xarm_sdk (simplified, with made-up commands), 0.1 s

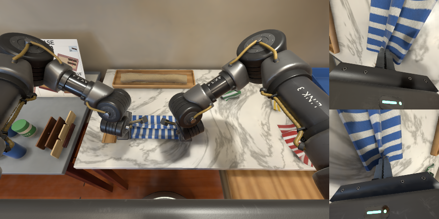R 459 -80 850, 46 0 -89, 89 0 46, 2. L 466 161 851, 46 0 -89, -89 -1 -46, 2. Base. Head 0 54. Camera 123 0 1463, 58 0 -81, 0 -100 0
right.set_servo_cartesian([458.9, -80.3, 850.2, 152.4, 0.0, 90.2])
right.set_gripper_position(15)
left.set_servo_cartesian([465.6, 161.3, 850.6, -152.4, -0.3, -89.5])
left.set_gripper_position(19)
base.move(0.0, 0.0, 0.0)
head.move(0.1, 54.4)

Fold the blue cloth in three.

right.set_servo_cartesian([456.7, -80.1, 849.0, 152.3, 0.1, 90.2])
right.set_gripper_position(0)
left.set_servo_cartesian([464.1, 160.9, 849.1, -151.9, -0.3, -89.5])
left.set_gripper_position(0)
head.move(0.2, 54.4)
